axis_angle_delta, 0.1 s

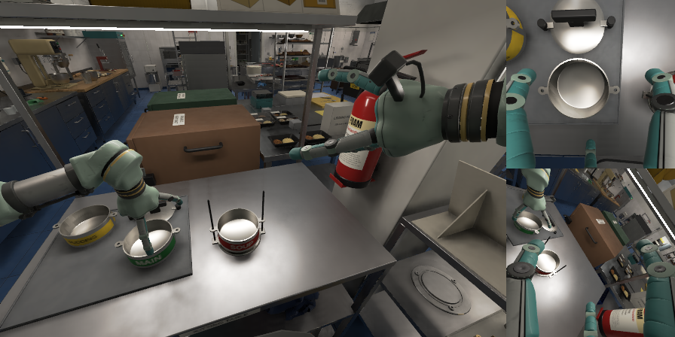R 398 -200 451, 82 44 -36, 55 -79 27, 142, tips 0 -82 147, 71 41 147, -71 41 147. L 552 196 133, 23 3 -97, 57 -81 11, 142, tips 0 91 142, 78 -45 142, -79 -45 142. Base. Camera 113 -17 571, 82 -16 -55, -19 -98 0

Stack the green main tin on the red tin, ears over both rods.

right position: 0.0 0.0 0.0
left position: 0.0 2.8 -2.5; rotation: -0.13 -0.65 0.75 0.7; thumb: 0.0 0.1 0.0; index: 0.0 0.0 0.0; middle: 0.0 0.1 0.0
base: 0.0 0.0 0.0
